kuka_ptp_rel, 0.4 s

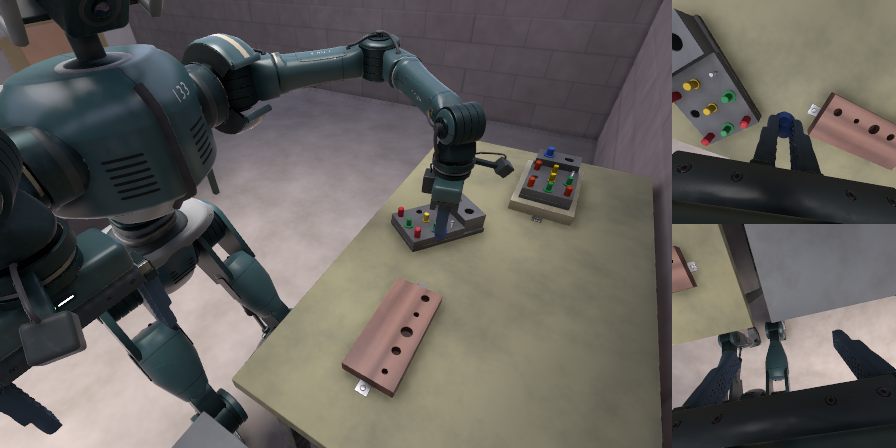R joints 124 63 -101 125 -66 97 -118, 339 -242 275, 0 0 -100, 0 -100 0, 110. L joints 94 52 -99 93 -88 84 -127, 495 282 126, 0 0 -100, 21 -98 0, 15. Torso joints 356. Base. Camera 625 -264 582, -44 63 -64, 84 54 -5

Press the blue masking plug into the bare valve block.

R: PTP_REL {A1 -0.02, A2 0.04, A3 -0.01, A4 -0.02, A5 -0.02, A6 0.00, A7 -0.05}
L: PTP_REL {A1 -0.54, A2 10.74, A3 0.92, A4 -3.38, A5 -0.65, A6 0.94, A7 -13.99}
L: GRIP(0.0)
